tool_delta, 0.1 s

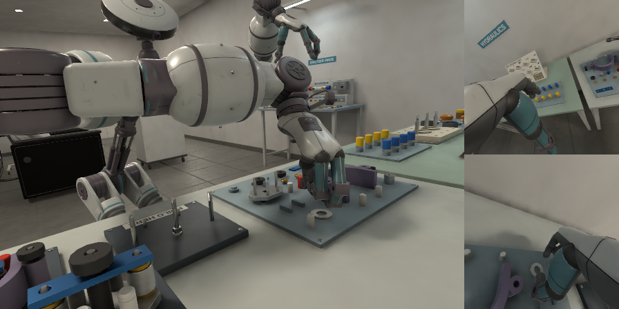R 148 213 477, 0 100 -3, 12 -3 -99, 26, tips 24 26 133, 25 90 135, 8 55 93. L 247 -106 1103, 0 100 0, -83 0 55, 119, tips 22 14 152, 30 -130 154, 6 -130 154. Camera 241, -2 23 97, 100 7 0

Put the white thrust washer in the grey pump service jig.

R500500507500500500501t500499500i500500499m501500499 L499500500
